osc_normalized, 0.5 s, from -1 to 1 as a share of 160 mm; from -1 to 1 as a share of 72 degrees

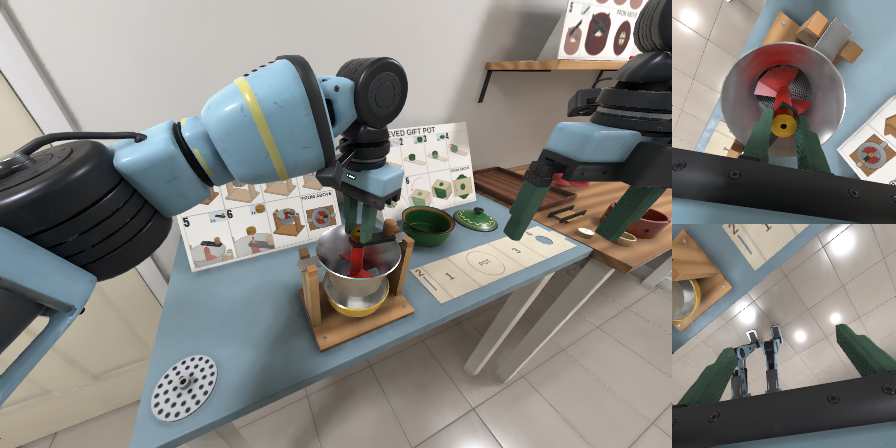R 461 -285 263, 0 0 -100, 0 -100 0, 110. L 548 -38 198, 1 0 -100, 73 68 1, 25. Head 0 34. Camera 227 0 429, 83 0 -56, 0 -100 0

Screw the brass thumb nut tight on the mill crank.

[0.000, 0.000, 0.000, 0.000, 0.000, 0.000, -1.00, 0.002, 0.000, 0.000, 0.001, 0.001, -0.002, 0.27, 0.000, 0.000]
